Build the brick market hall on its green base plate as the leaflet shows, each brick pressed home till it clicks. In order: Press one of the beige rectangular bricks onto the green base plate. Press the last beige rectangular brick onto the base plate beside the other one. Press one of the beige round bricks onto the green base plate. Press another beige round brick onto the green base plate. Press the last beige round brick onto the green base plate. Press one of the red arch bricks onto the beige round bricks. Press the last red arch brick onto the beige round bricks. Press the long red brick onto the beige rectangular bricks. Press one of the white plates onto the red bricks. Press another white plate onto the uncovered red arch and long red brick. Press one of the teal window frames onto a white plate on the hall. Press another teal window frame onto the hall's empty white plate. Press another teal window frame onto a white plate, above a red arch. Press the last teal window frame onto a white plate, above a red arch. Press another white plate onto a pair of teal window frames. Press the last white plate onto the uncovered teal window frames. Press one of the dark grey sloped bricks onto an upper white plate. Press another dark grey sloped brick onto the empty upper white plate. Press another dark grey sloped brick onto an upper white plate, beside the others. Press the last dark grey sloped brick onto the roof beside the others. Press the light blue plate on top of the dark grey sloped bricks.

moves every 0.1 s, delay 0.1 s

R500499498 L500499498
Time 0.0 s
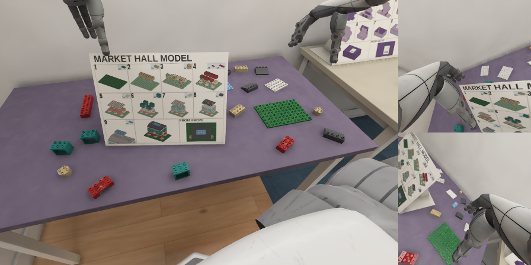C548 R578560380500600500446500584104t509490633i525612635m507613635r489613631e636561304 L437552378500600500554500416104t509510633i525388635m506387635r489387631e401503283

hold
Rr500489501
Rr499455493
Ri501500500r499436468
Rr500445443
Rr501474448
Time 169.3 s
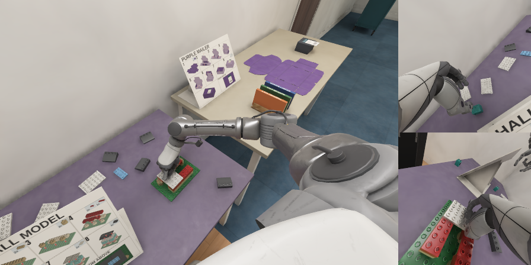C548 R470683355498600498438497422000t525569595i524563609m506544569r490540564e560606349 L355632284501600499554498416042t514478634i526420635m507420635r489456572e352536191

R505516501t498495512
Rt498495512i499491452
Rt498495512
Rt498495512i499492453
Rt499498510i499492454 Le500494503
Rt499498511 Le500487508
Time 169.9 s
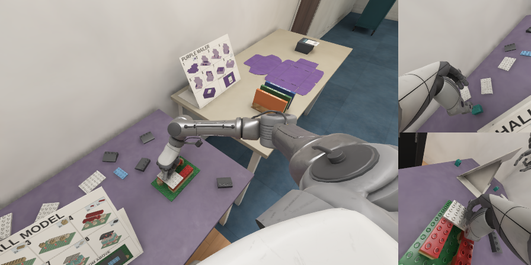C548 R470684355499600497437497422000t525567593i524562607m506544569r490540564e560606349 L355632284502600499554498416042t514478634i526420635m507420635r489456572e352536191

Rt499499509 Le501484513
Rt499498510 Le501483514
Rt498497511 Le501483513
Le502482517
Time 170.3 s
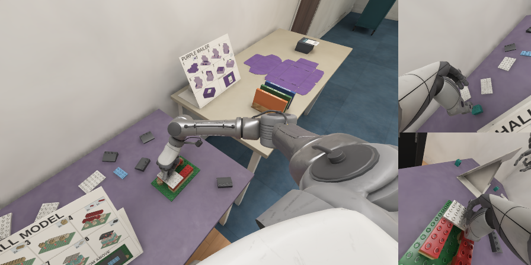C548 R470684354499600497437497422000t525567592i524562606m506544569r490540564e561606348 L355632284502600499554499416042t514478634i526420635m507420635r489456572e353529195

Le502481516
Rt498495514 Le503481518
Rt499499513 Le504480521
Rt498498514i500493456 Le503486516
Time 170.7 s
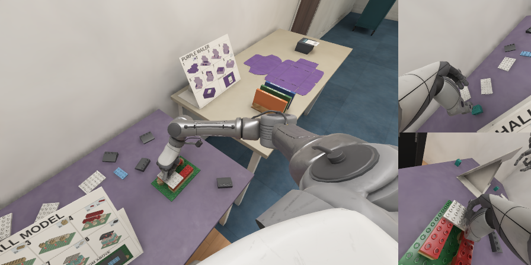C548 R470684354499600498437497422000t525567591i524561606m506544569r490540564e560606348 L355632284502600499554499416042t514478634i526420635m507420635r489456572e354521201

Rt499499511
hold
hold
hold
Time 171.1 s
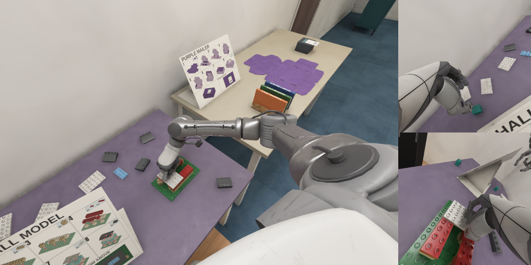C548 R470684354499600498438497422000t525566591i524562606m506544569r490540564e560606348 L355632284502600499554498416042t514478634i526420635m507420635r489456572e354518205

hold
Ri500492456 Lt500502501i500497501m500502499
Lt498510502i497488502m499515491
Ri499492456 Lt496521502i495480502m499530471
Lt496527499i493474499m499530459
Lt497522497i494480497m501516460
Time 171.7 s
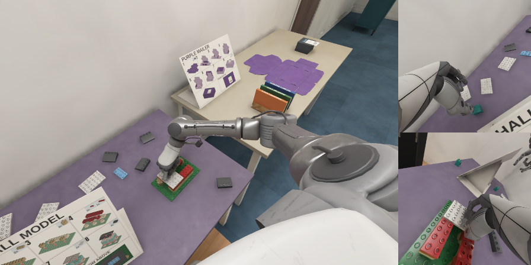C548 R470684354499600498438497422000t525566591i524562606m506544569r490540564e560606348 L355632284501600499554498416049t512488636i523409637m505436625r489456572e354518205

Li495488497m501503476
Lm501501489
Lm500501494
Lt500501500
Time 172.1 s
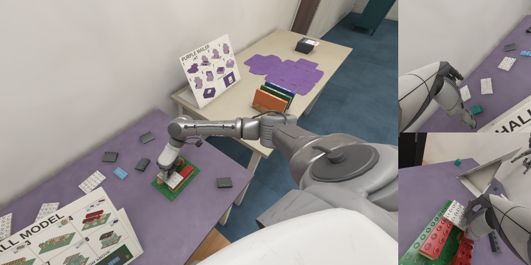C548 R470684354499600498437497422000t525566591i525562606m506544569r490540564e560606348 L355632284501600499554498416072t509509633i517389635m506452585r489456572e354518205

R505514501 L502500504500501500500m500500497
R505512501 L504501508500503500500
R505509501 L508503517500506501500e498507513
R505505501i499492456 L512506527500508501500t500497501i500501500e497510522
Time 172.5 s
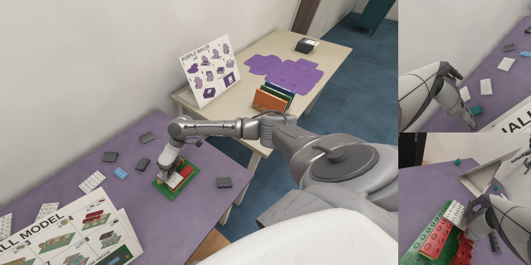C548 R470684354499600498437497422000t525566591i525562606m506544569r490540564e561606348 L356632285502600499552498415074t509510633i516388634m507453581r489456572e354518206

R506498502 L515508536501512501500t501494501i500504501e498508534
R507491502502500499500 L518509542502514501500t501491501i500507501e501506544
R510484505501501500500 L520509545502515500500t502490500i500509501e504506549
R515479509501503500500i499490464 L520509545502516500500t502491499i500511500
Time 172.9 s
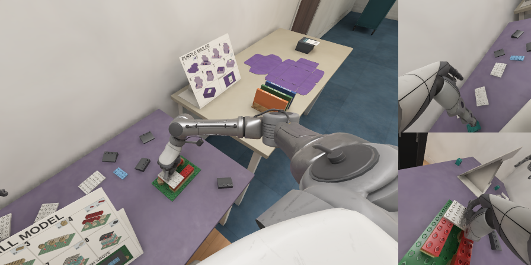C548 R472682354500600499437500422000t525567591i524561607m506544569r490540564e563605348 L362635299500600500537500407066t510504634i516392635m507453581r489456572e354521218

R523477515501505500500t499498511i499490467 L519509545502516501500t502491499i500510499
R531478520500506500500t498496513 L519510545502516501500t502491496i500510496
R535478525500507500500t499499513i499491468 L519510546502516500500t502490493i500510493
R537478527500508500500t499500511 L519511546502516500500t503490490i500510490
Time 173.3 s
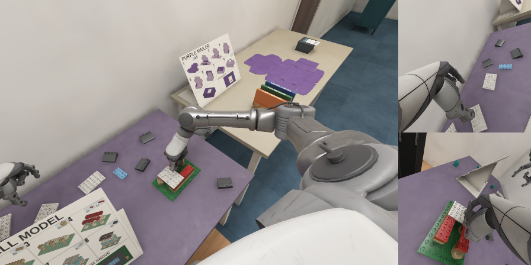C548 R481673360500600500432500427000t525566592i524560607m506544569r490540564e573599349 L369640319500600501514501401047t512492633i516406634m507453581r489456572e359522241

R538479527499508500500t499498511 L517513542503516501500t502490492i500510492
R538479526499508500500t499499512e525478500 L514518535503516501500t500495500i500504500m500500499r500500499
R537478526500508500500t498498513e523477500 L510527525502516500500t499503502i500499500m500500499r500501500
R536478525500508500500t499499510 L506536515502515500500t500502499i500501498m500499500r500501500
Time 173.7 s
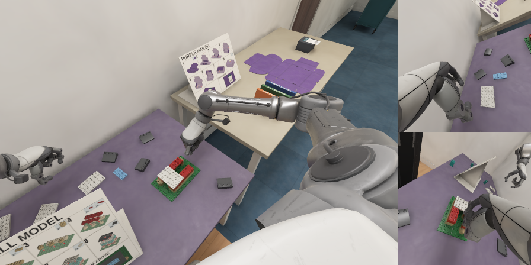C548 R496664372500600500424500435000t525566592i524560607m506544569r490540564e586589348 L376646337500600504490504401029t514480624i516418625m507453580r489456571e371524264

R533480523500507499500t498496513 L502544506502515500500t500500496m500500501r500500501
R528482520500506499500t499499512 L499549501502516499500t501496497i500503498
R520487514500505500500t499499510 L499550498502516499500t501496499r500499500
R512492508500503500500t499498511 L499547497503515500500t500492500i501510498m500500498r500500498
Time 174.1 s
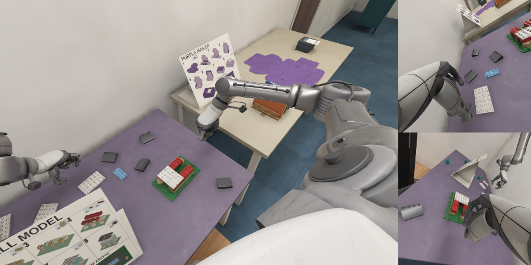C548 R511655383500600500417500444000t525566592i524560607m506544569r490540564e595581347 L378664342502600505466506406029t514482623i517419623m507453581r489457572e376542274

R506496503t499499512 L499538498503513500500t500502501i500501500m500500499r500500499
R502498500t498498513 L499530498502512500500t500500499i500499500
Rt499499510 L500519498501509500500t500502499m500500501r500500501
Rt498496513 L500510498501505500500
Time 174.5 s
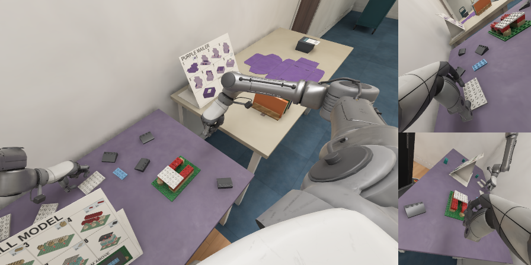C548 R514653385500600500416500446000t525567592i524561607m506544569r490540564e597579346 L378681342505600507447509415026t515479623i517422623m507453580r489457571e380562276

Rt499499512 L499503498501502500500
Rt499498512
Ri499490466
Rt498496512 L500499499500500500500
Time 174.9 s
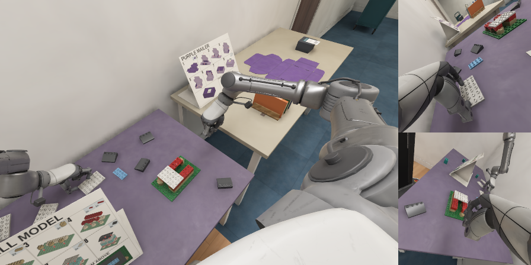C548 R514653385500600500416500446000t525566594i524561609m506544569r490540564e597579346 L378684342505600508443509418026t515479622i517421623m507453580r489457572e381566276

R500499499t499499508
Rt499500510
Rt499500511
hold
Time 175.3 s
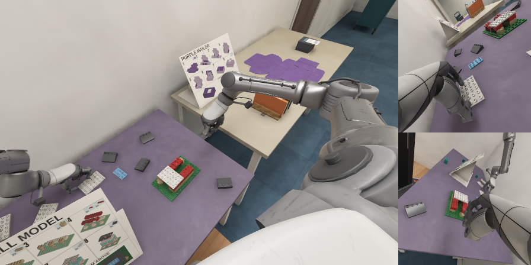C548 R514653385500600500416500446000t525567594i524561609m506544569r490540564e597579346 L378684342505600508443509418026t515479622i517421623m507453580r489457572e381566276

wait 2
Rt499498511
R499499498t499499508 L499499498
hold
R499499498t499498509 L499499498
Rt499499510
Rt499498511
